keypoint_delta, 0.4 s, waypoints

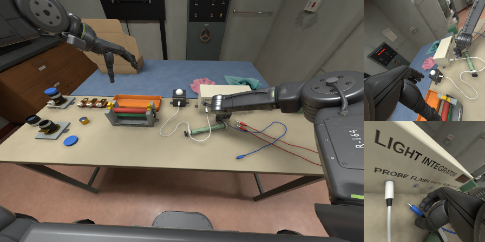R 213 508 462, -2 100 4, 73 -1 68, 23, tips 13 21 105, 20 57 105, 5 57 105, -8 34 56, -18 33 50. L -197 205 401, 8 100 4, -65 8 -76, 81, tips 13 10 103, 18 -89 104, 3 -90 105, -11 -90 102, -24 -88 86. Base. Camera 521, 0 75 66, 100 0 0

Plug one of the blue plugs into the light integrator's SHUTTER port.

R501502500504500503497500497t500500499i500500500m500500500r500501499l501500499 L500500500500500500500500500
